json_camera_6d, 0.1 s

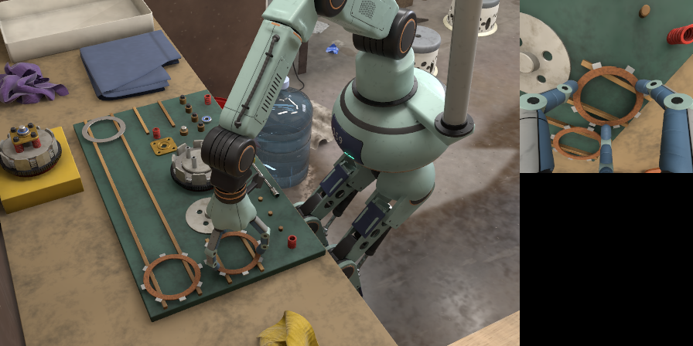R -55 149 1172, 0 74 67, 42 61 -67, 94, tips 0 -54 147, 48 27 147, -48 27 147. Base. Camera 940, 0 -74 -67
{"arm": {"position": [-0.055, 0.149, 1.172], "rotation": [0.907, -0.279, 0.316, 0.422, 0.608, -0.673], "gripper": 0.094, "thumb": [0.000, -0.054, 0.147], "index": [0.048, 0.027, 0.147], "middle": [-0.048, 0.027, 0.147]}, "base": [0.000, 0.000, 0.000]}

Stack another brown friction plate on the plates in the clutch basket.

{"arm": {"position": [-0.055, 0.137, 1.163], "rotation": [0.907, -0.279, 0.316, 0.421, 0.609, -0.672], "gripper": 0.080, "thumb": [0.000, -0.043, 0.147], "index": [0.032, 0.019, 0.146], "middle": [-0.032, 0.018, 0.146]}, "base": [0.000, 0.000, 0.000]}
